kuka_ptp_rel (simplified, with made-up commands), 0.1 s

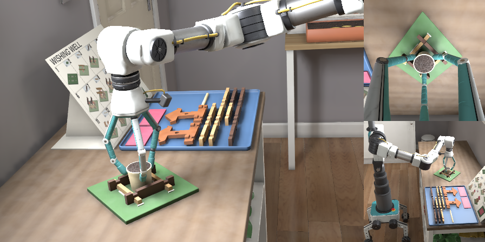R joints 75 17 -75 85 72 -97 6, 643 -14 855, 0 0 -100, 53 85 0, 54, tips 0 -34 199, 28 16 199, -29 16 199. Torso joints 331. Base. Camera 315 948 1383, 20 -90 -38, -98 -18 -10

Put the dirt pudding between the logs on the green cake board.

GRIP(57.6)
SET_thumb({thumb_x 0.0, thumb_y -1.6, thumb_z 0.0})
SET_middle({middle_x -2.4, middle_y 1.1, middle_z 0.2})
